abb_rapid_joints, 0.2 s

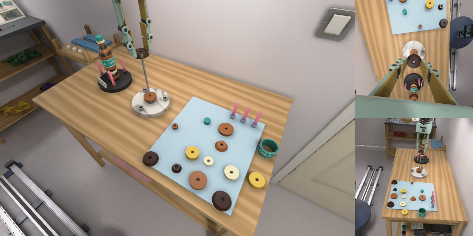R joints -10 31 101 0 49 -65, 772 128 283, 0 0 -100, -97 26 0, 48. Torso joints 151. Camera 365 -294 567, 53 36 -76, 53 -85 -3
MoveAbsJ [-9.7,30.5,100.6,0.1,48.9,-65.2], vmax, fine, tool0;
g_MoveTo 48.2;
Set_torso [151.1];

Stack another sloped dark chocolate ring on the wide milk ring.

MoveAbsJ [-9.7,31.0,101.1,0.0,47.9,-65.1], vmax, fine, tool0;
g_MoveTo 44.7;
